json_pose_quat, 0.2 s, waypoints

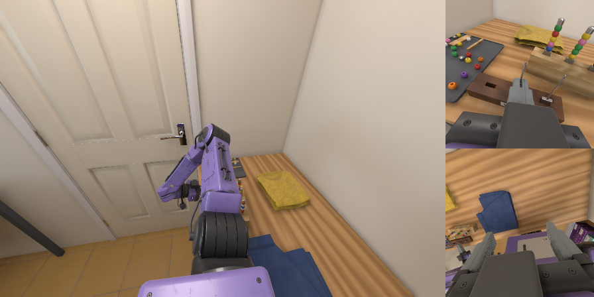R 355 47 496, 0 0 -100, 0 -100 0, 94. L 58 605 57, 92 23 -31, 24 -97 0, 2. Base. Head 84 33. Camera 59 89 636, 9 83 -55, 99 -10 0
{"right": {"position": [0.355, 0.047, 0.496], "rotation": [0.000, -1.000, 0.000, 0.001], "gripper": 0.094}, "left": {"position": [0.058, 0.605, 0.057], "rotation": [0.073, -0.804, -0.099, -0.582], "gripper": 0.002}, "base": [0.000, 0.000, 0.000], "head": [1.466, 0.577]}

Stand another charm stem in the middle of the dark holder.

{"right": {"position": [0.355, 0.046, 0.497]}, "left": {"position": [0.058, 0.605, 0.054], "gripper": 0.012}}
